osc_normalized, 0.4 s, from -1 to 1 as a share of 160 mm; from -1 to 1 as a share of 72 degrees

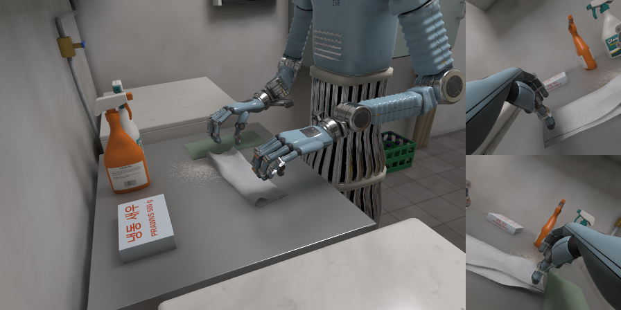R 466 54 67, 34 25 -91, 92 13 38, 55, tips 17 54 128, 25 125 127, 7 125 127, -11 126 123, -27 128 106. L 428 277 67, 40 -12 -91, -91 -18 -38, 56, tips 16 -53 128, 25 -125 127, 7 -125 127, -12 -126 122, -27 -129 106. Camera 708 889 479, -25 -84 -47, -94 33 -8

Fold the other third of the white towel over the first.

[-0.050, -0.124, 0.251, -0.052, 0.083, 0.016, -0.02, 0.000, 0.000, 0.000, 0.000, 0.000, 0.000, 0.000, 0.000, 0.000, 0.000, 0.000, 0.000, 0.000, 0.000, 0.000, -0.089, 0.098, 0.254, 0.027, 0.096, -0.016, -0.04, 0.000, 0.000, 0.000, 0.000, 0.000, 0.000, 0.000, 0.000, 0.000, 0.000, 0.000, 0.000, 0.000, 0.000, 0.000]
